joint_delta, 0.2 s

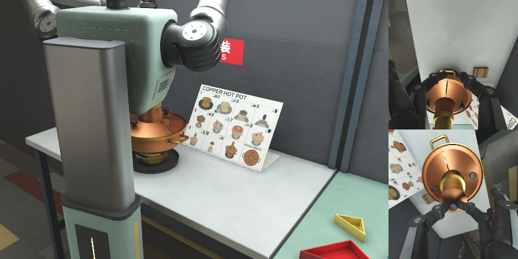R joints 127 1 -101 111 -64 30 58, 366 83 391, 0 3 -100, -83 55 2, 12, tips 0 -16 144, 23 78 145, 0 14 145, -23 78 145. L joints 134 55 -134 118 -73 17 -50, 461 328 324, 1 0 -100, 96 -29 1, 21, tips 0 20 145, 23 -102 129, 0 -19 146, -23 -103 129. Torso joints 852. Base. Camera -834 -577 748, 85 33 -40, 37 -93 1

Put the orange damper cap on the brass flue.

R496499496500501496499488t500507498i500500500m500489496r500500500 L500500500499500501499501t500500500i500500500m500500499r500500500 B500500500
